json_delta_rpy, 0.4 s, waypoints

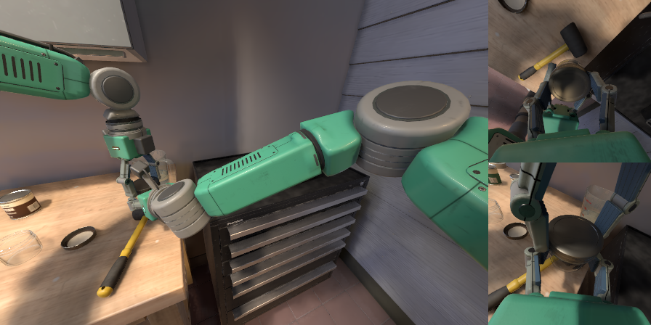R 485 257 991, 62 70 -36, 75 -66 0, 57. L 482 254 1029, 0 0 -100, 97 -26 0, 65. Base. Head 0 26. Camera 136 3 1259, 90 0 -44, 0 -100 0

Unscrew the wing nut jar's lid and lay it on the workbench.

{"right": {"position": {"x": -0.6, "y": 0.0, "z": 0.1}, "rotation": {"roll": -0.4, "pitch": 0.0, "yaw": 0.1}, "grip": 0.41}, "left": {"position": {"x": 0.1, "y": 0.1, "z": 0.8}, "rotation": {"roll": -0.1, "pitch": 0.3, "yaw": 47.5}, "grip": 0.48}, "base": {"forward": 0.0, "left": 0.3, "turn_left": 0.0}}
